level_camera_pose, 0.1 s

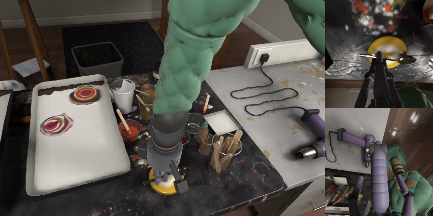R 677 388 468, 0 100 0, 90 0 -43, 102. L 36 575 343, 0 100 0, 62 0 78, 12. Camera 1349, 5 68 74, 100 -7 0
R669597367500600500590500457102 L509644336500600500562500578012

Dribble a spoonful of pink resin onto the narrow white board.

L509638337500600500564500576000
